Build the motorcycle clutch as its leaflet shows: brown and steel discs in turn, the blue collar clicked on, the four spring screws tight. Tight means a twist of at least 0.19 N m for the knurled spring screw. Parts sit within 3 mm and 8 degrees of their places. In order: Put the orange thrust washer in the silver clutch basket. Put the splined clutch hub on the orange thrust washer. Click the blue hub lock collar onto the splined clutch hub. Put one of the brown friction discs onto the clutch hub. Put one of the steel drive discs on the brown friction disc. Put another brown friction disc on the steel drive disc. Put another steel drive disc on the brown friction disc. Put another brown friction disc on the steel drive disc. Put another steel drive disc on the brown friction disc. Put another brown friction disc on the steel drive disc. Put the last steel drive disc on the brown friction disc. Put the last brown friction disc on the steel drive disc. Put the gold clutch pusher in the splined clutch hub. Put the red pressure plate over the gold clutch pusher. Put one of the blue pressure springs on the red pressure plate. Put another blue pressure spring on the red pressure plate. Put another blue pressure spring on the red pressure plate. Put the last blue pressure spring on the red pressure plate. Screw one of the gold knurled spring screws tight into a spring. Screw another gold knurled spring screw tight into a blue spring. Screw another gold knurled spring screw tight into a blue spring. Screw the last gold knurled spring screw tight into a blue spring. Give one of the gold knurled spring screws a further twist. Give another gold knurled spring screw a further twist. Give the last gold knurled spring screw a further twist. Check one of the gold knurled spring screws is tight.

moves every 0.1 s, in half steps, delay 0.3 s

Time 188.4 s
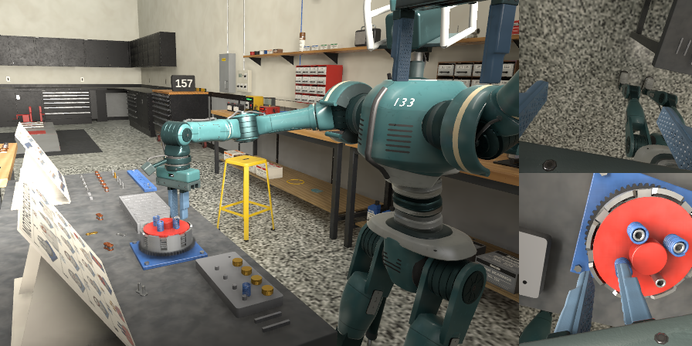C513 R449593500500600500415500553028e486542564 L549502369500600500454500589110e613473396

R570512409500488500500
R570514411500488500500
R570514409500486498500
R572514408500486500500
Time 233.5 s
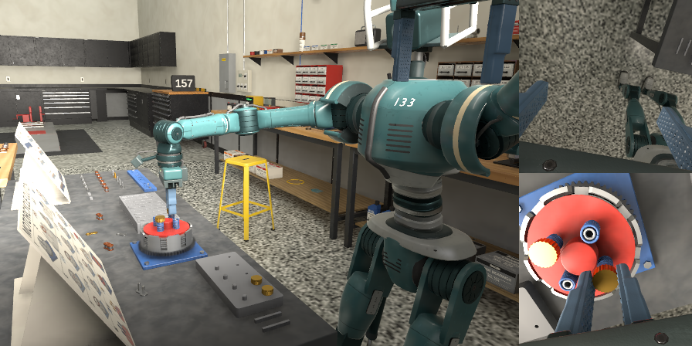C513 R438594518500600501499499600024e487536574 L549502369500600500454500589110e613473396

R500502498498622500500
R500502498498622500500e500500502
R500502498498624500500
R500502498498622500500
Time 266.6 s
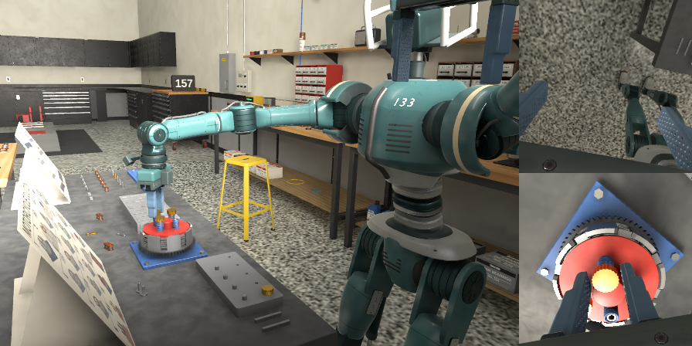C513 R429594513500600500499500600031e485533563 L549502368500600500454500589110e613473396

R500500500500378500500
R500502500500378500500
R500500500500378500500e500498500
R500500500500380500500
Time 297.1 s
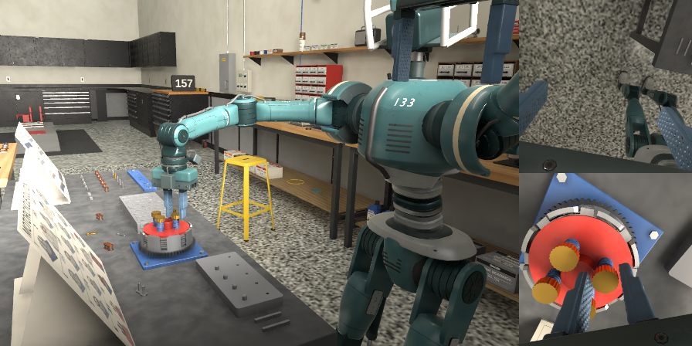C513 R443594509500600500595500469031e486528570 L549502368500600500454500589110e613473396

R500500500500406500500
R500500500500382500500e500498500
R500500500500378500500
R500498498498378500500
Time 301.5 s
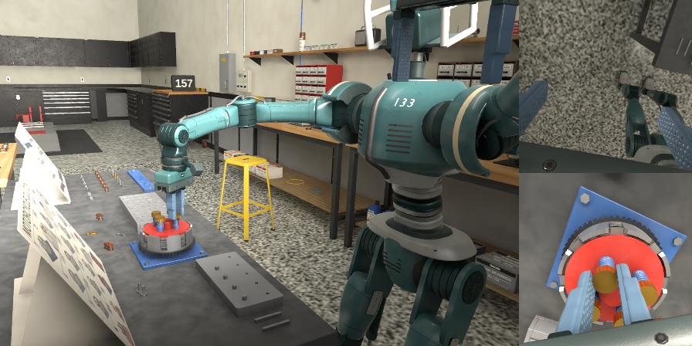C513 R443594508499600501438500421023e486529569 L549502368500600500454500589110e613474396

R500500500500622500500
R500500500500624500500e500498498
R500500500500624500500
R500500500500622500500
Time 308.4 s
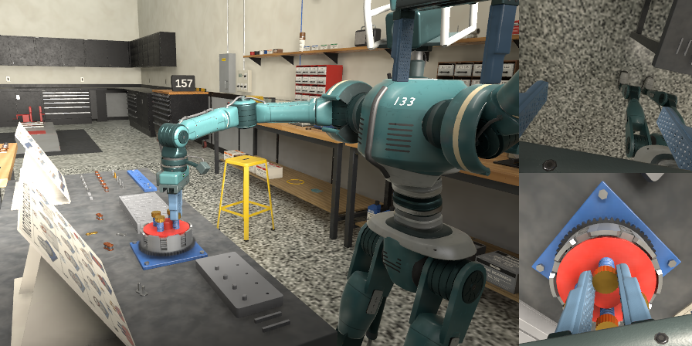C513 R443594509500600500467500405023e486529569 L549502368500600500454500589110e613473396

R500500500500622500500
R500500500500622500500
R500500500500624500500e500498498
R500500500500622500500
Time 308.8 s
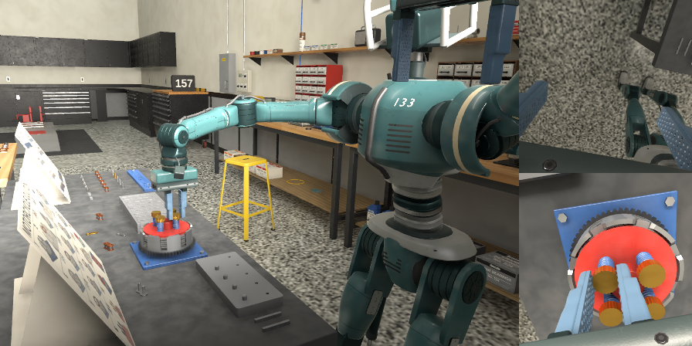C513 R443594508500600501403500477023e486529569 L548502368500600500454500589110e613473396

R500498500500622500500
R500498500500622500500e500496502
R500498500500622500500
R500500500500624500500
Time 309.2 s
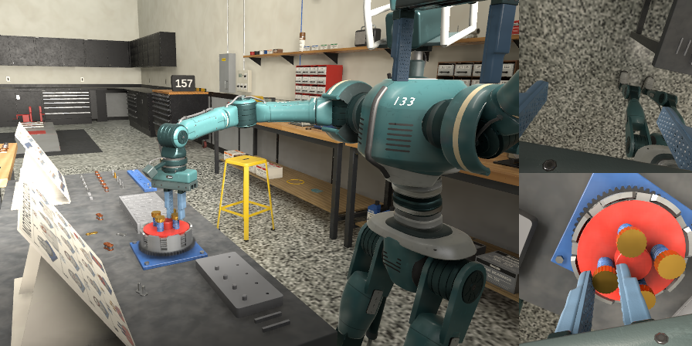C513 R443594508500600501415500553023e486529569 L548502369500600500454500589110e613473396

R500500500500624500500
R500500500500622500500e500494500
R500500500500622500500
R500500500500622500500
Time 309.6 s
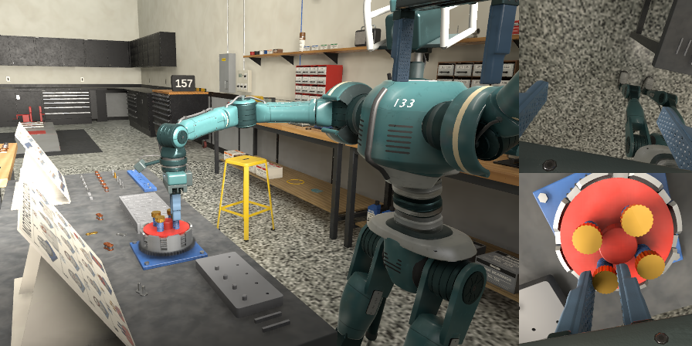C513 R443594509500600501488499599023e486529569 L548502368500600500454500589110e613473396

R500500500498624500500
R502500500498622500500e501500506
R502500500500622500500
R502500500500624500500e500496502
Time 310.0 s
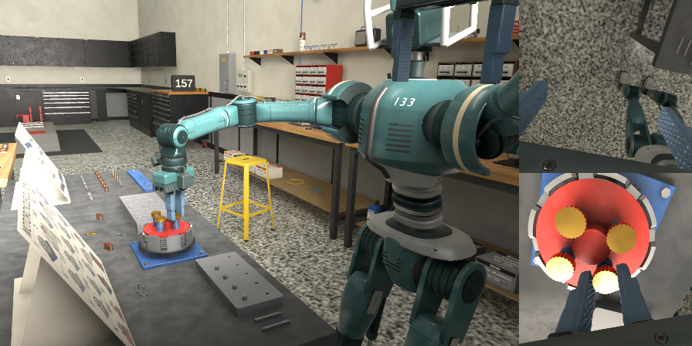C513 R443594509500600500570500571023e486529569 L549502369500600500454500589110e613473396

R500500500500614500500
R500500500500572500500
hold
hold
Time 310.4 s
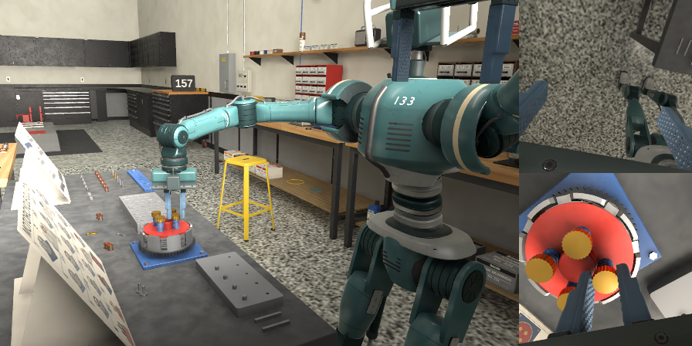C513 R443594509500600500598500481023e486529569 L549502368500600500454500589110e613473396

hold
R500500500500500500514
R500500500500500500508
hold
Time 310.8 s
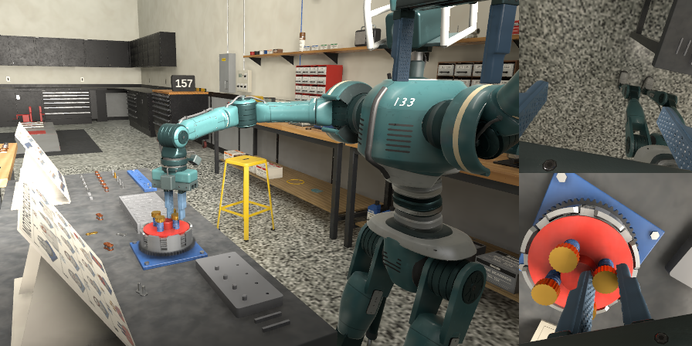C513 R443594509500600500595500469023e486529570 L549502368500600500454500589110e613473396

hold
R500500500500474500500
R500500500500426500500e500496500
R500500500500392500500
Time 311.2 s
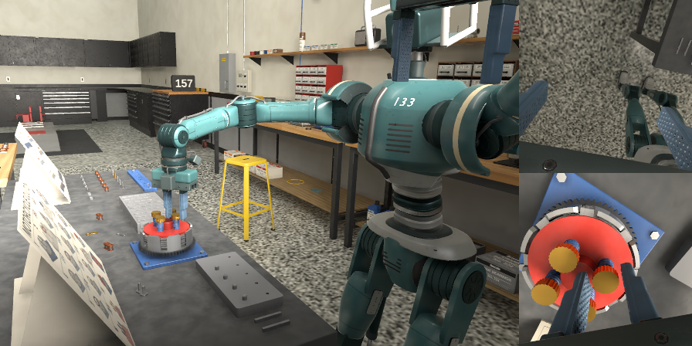C513 R443594509500600500595500468031e486529570 L549502368500600500454500589110e613473396

R500498498498380500500
R500500500500378500500e500500500
R498500500500378500500
R500500498500378500500
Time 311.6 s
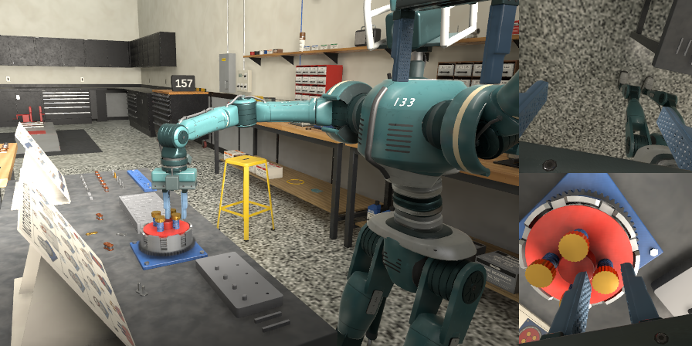C513 R443594508500600500593500536031e486529570 L549502368500600500454500589110e613473396

R500500500500378500500e500498498
R500500500500378500500
R500498500500380500500
R500502500500378500500e500502498
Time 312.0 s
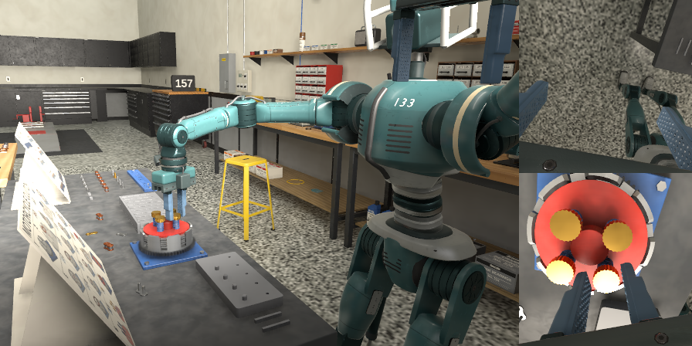C513 R443595509501600500531500595031e486529569 L548502368500600500454500589110e613473396

R500500500500378500500
R500500500500378500500
R502500500500378502500e500496502
R500500500500378500500
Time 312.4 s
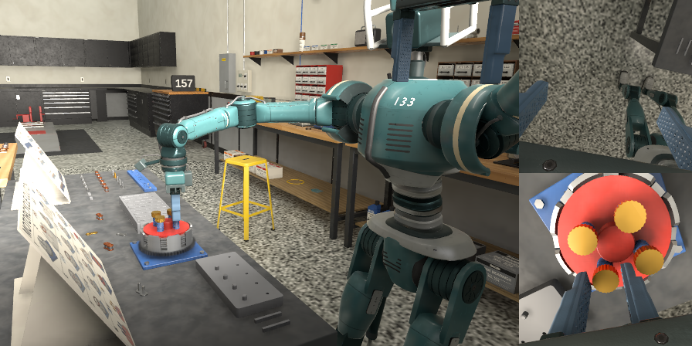C513 R443594509501600500445500584031e486529569 L549502368500600500454500589110e613473396

R500498500500378500500
R500500500500378500500
R500500500500380500500e500494502
R500502500500378500500
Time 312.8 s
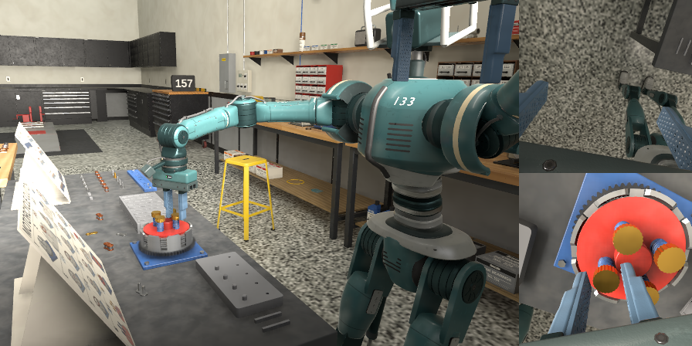C513 R443594509500600501400500510031e486529569 L549502368500600500454500589110e613473396

R500500498500378500500
R500500500500378500500
R500500502500378500500e501494504
R500500502500378500500
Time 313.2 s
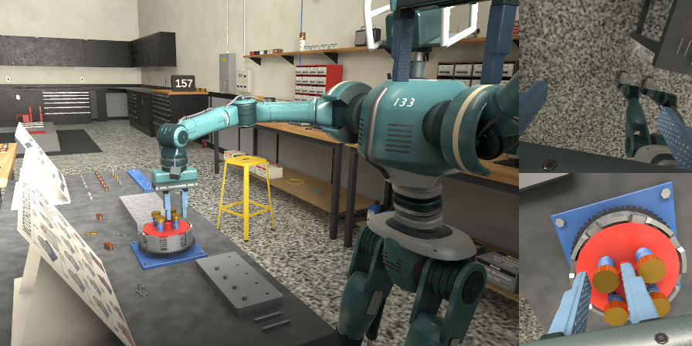C513 R443594508500600501422500437031e486529569 L549502368500600500454500589110e613473396

R500500500500378500500
R500500500500378500500
R500500500498378500500e501500504
R500500500498404500500
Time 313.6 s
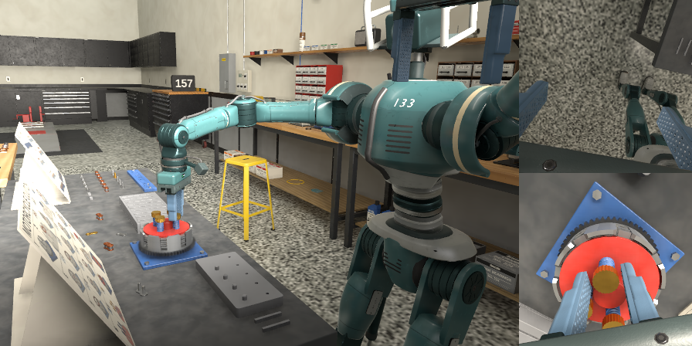C513 R443594509500600501500501400031e486529569 L549502368500600500454500589110e613473396

R500500500500454500500
R500500500500488500500
R500500500
R500500500
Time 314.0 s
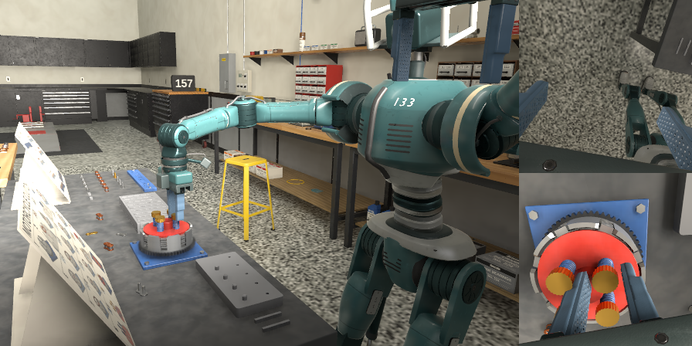C513 R443594509500600500569500427031e486529570 L549502369500600500454500589110e613473396

R500500500500500500469
hold
hold
hold
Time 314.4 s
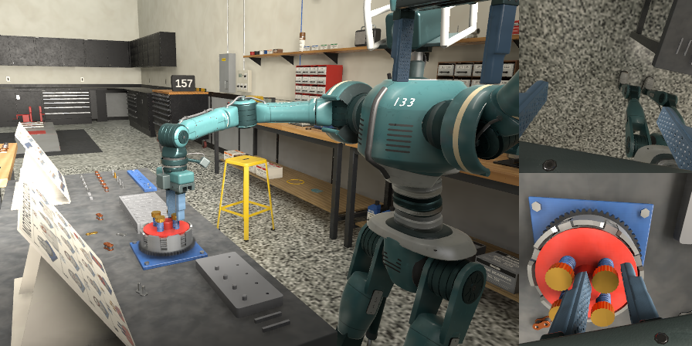C513 R443594509500600500570500428031e486529570 L549502368500600500454500589110e613473396

R500500500500528500500
R500500500500574500500
R500500500500608500500e500496500
R500500500500620500500
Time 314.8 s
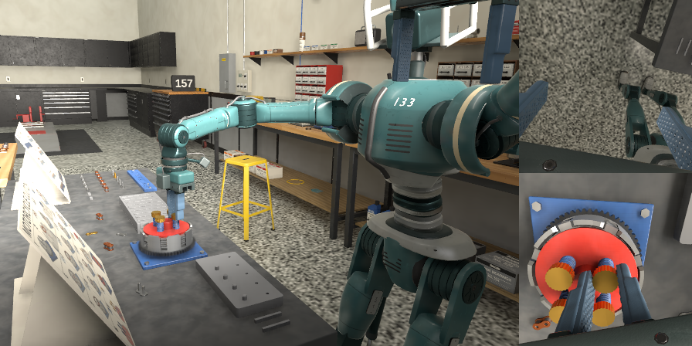C513 R443594509500600500564500424024e486529570 L549502368500600500454500589110e613473396

R500500500502622500500
R500500500500622500500e500500498
R500500500500622500500
R500500500500620500500e500498498
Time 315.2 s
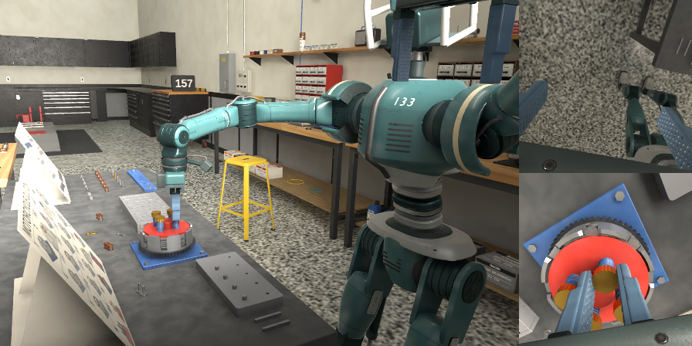C513 R443594509499600500498500400024e486529570 L549502368500600500454500589110e613473396

R500500500500622500500
R500500500500622498500e500494498
R500500500500622498500
R500500500500622500500
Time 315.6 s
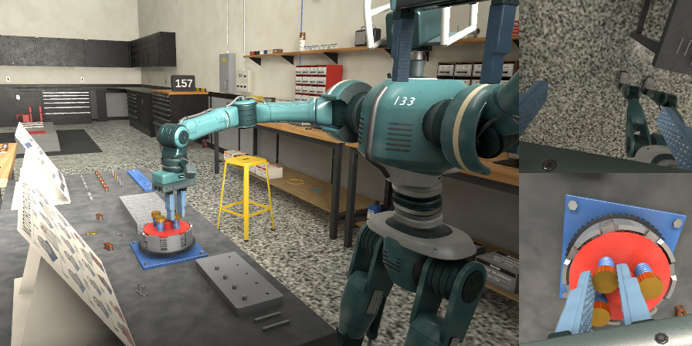C513 R443594508499600501415500448024e486529569 L549502368500600500454500589110e613473396

R500500500500622500500
R500500500500622500500e500500498
R500500500500622500500
R500500500498624500500e498496498
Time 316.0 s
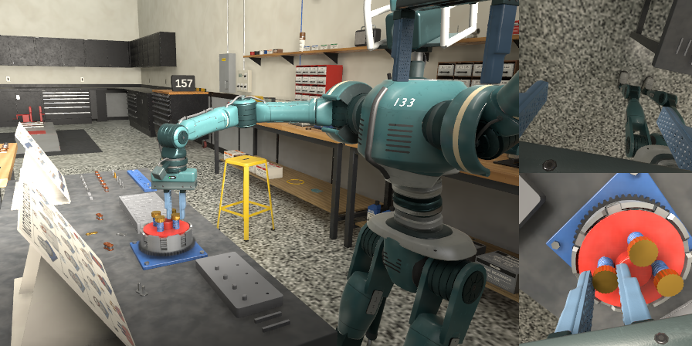C513 R443595508500600501403500523024e486529569 L549502368500600500454500589110e613473396

R500500500498622500500
R500500500498622500500
R500500500500622500500e500500500
R500500500500624500500
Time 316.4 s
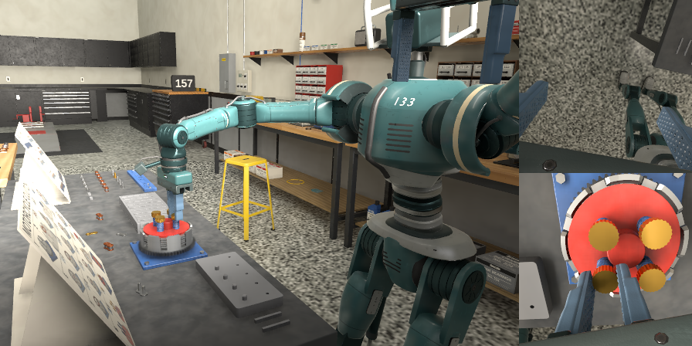C513 R443595509500600501457499590024e486529569 L549502368500600500454500589110e613473396

R500500500498622500500
R500500500498624500500e501496506
R500500500500622500500
R500500500500624500500
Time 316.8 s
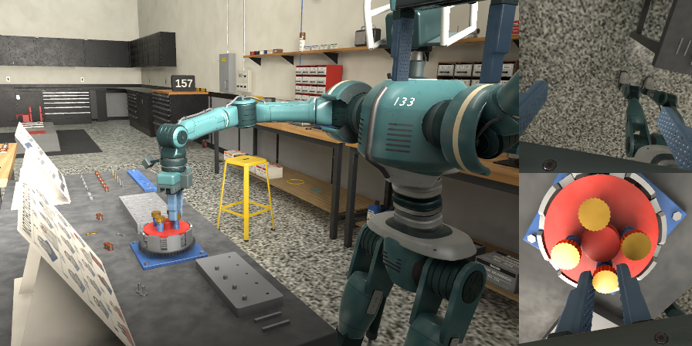C513 R443595509500600501544499590024e486529569 L549502369500600500454500589110e613473396

R500500500498622500500e501500506
R502500500500624500500
R500500500500598500500
R500500500500550500500
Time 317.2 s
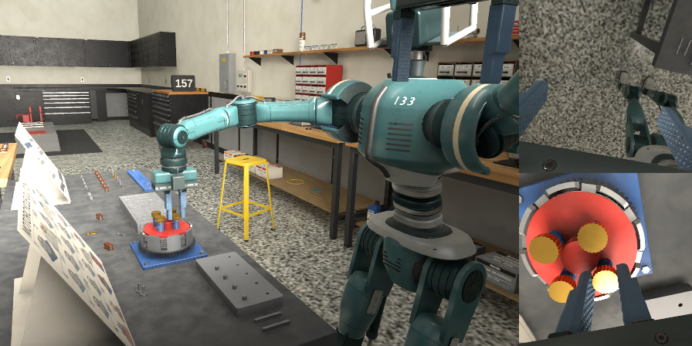C513 R443595509500600500597500523024e486529570 L549502369500600500454500589110e614473396

hold
hold
R500500500500502500514
R500500500500502500508
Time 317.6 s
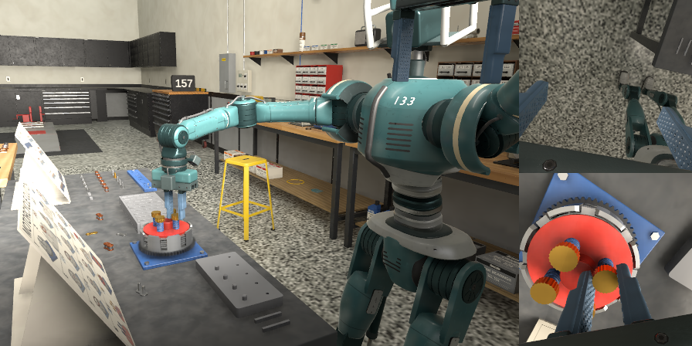C513 R443595509500600500595500469023e486529570 L549502368500600500454500589110e614473396

R500500500500500500500
hold
R500498500500492500500
R502492500500456500500
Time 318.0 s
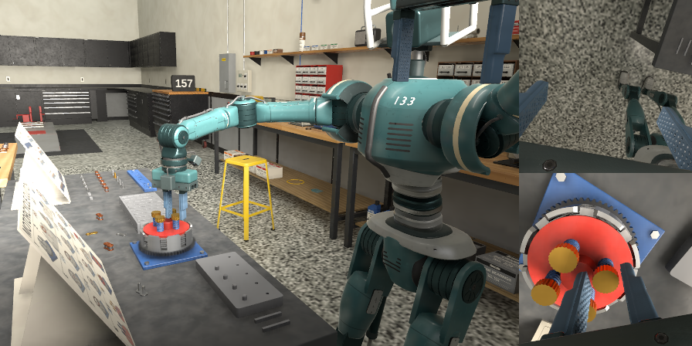C513 R443595509500600500595500468031e486529570 L549502368500600500454500589110e614473396

R502484500500416500500e498486500
R500480500500396500500
R496480501500392502500
R486486503500392502500
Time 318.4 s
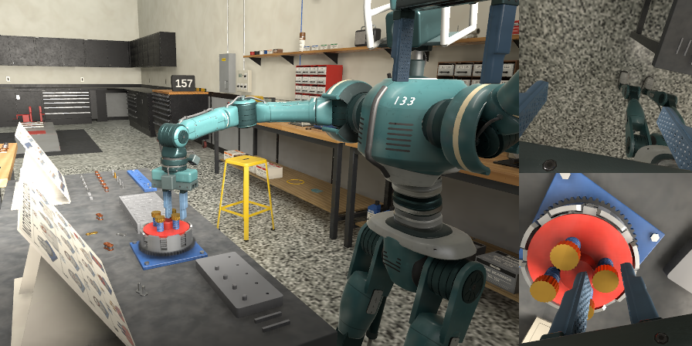C513 R443593509500600500600500499031e486528570 L549502368500600500454500589110e613473396

R471492508502394500500e499498488
R456496514502394500500e495496477
R446500516500392500500e497498476
R449502518500392500500
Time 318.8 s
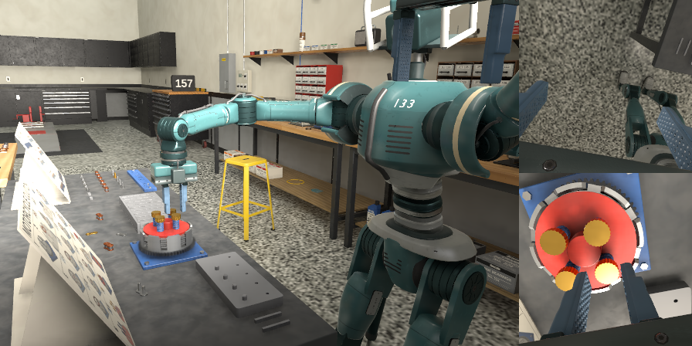C513 R441590509499600500578501563031e486527569 L549502369500600500454500589110e613473396

R458502513500390500500
R477510507500390502500
R492516502500392502500
R498520500500392502500e500504498
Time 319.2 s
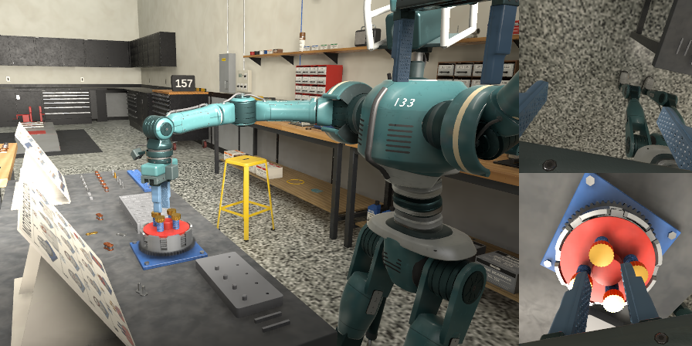C513 R431590513500600500511500599031e485528563 L549502368500600500454500589110e613473396

R500518500500392500500e499502496
R500512500500392500500e499504496
R500506500500392500500e502504502
R500500500500392502500
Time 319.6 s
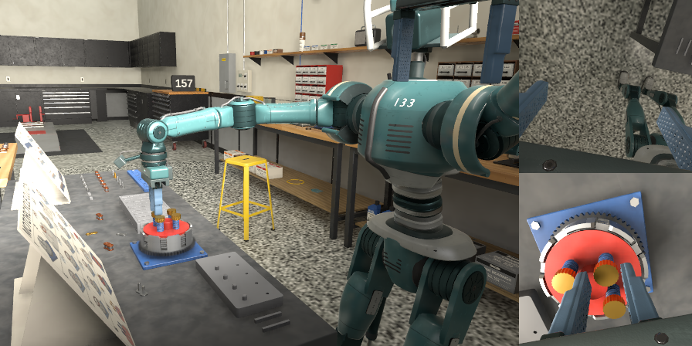C513 R429593513500600500437500577031e485529562 L549502368500600500454500589110e613473396

R500500500500392502500
R500498500500392500500
R500502502502400500500e500494498
R500500500500436500500
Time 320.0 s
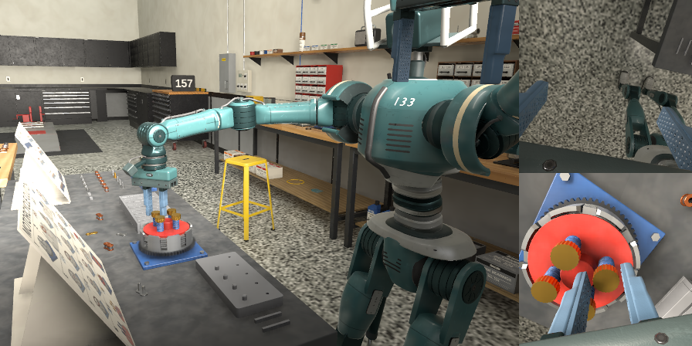C513 R429594513500600500400500508031e485530563 L549502368500600500454500589110e613473396

R500498500500476500500
hold
hold
R500500500500500500469
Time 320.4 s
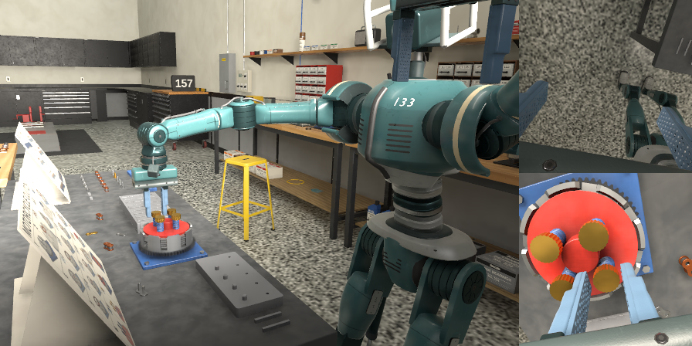C513 R429594513500600500412500453031e485530562 L549502368500600500454500589110e613473396

hold
hold
hold
R500500500500508500500
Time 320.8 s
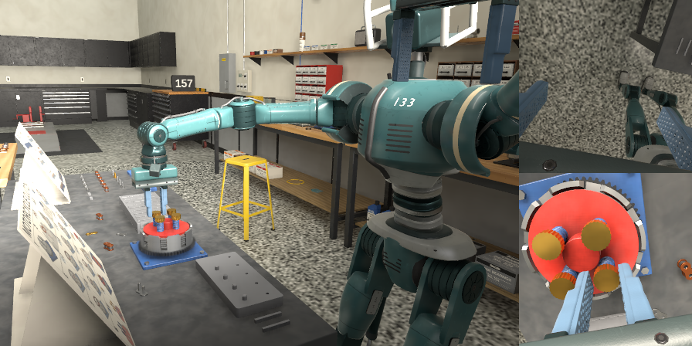C513 R429594513500600501412500452024e485530562 L548502368500600500454500589110e613473396

R500500500500548500500
R502500500500590500500
R502500500500610500500
R502500500500614500500
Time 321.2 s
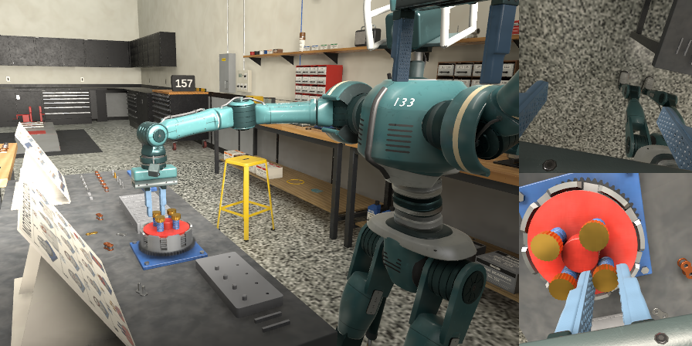C513 R429594513500600501406500465024e485530562 L549502368500600500454500589110e613473396

R500500500500616500500e500496500
R500500500500616500500
R500500500500616500500
R502500500500616500500
